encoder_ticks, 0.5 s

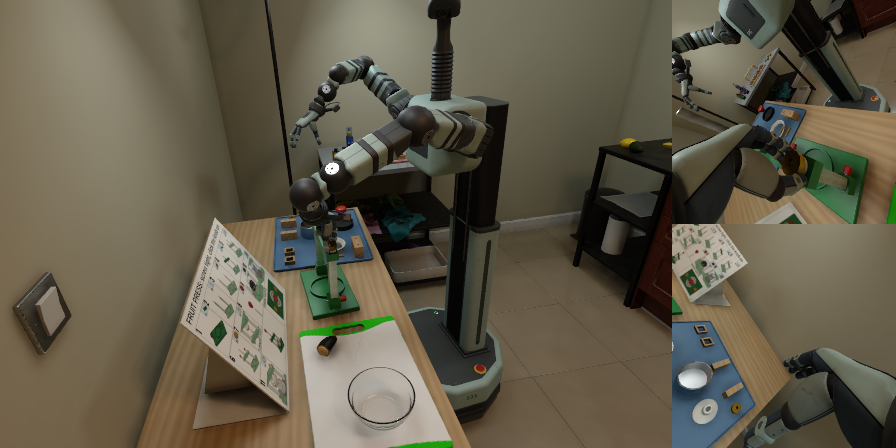R joints 157 59 44 127 54 -3 -32, 465 -234 1157, 6 10 -99, 98 17 8, 81, tips 13 -10 103, 18 89 104, 3 90 105, -11 90 102. L joints 117 32 13 53 -6 -90 -128, 532 341 1047, 1 0 -100, 46 89 0, 22, tips 14 -21 105, 20 -58 106, 5 -55 105, -9 -35 49. Torso joints 797. Base. Camera 695 1168 1529, -20 -87 -45, -96 25 -7
3836,2716,2546,3488,2665,2019,1679,81,13,-10,103,18,89,104,3,90,105,-11,90,102,3383,2411,2194,2649,1982,1025,586,22,14,-21,105,20,-58,106,5,-55,105,-9,-35,49,797,0,0,2048

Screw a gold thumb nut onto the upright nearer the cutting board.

3838,2716,2546,3489,2665,2018,1680,81,13,-10,103,18,89,104,3,90,105,-11,90,102,3314,2329,2147,2528,1912,876,415,7,12,-35,101,19,-47,103,5,-50,103,-9,-35,48,796,0,0,2048
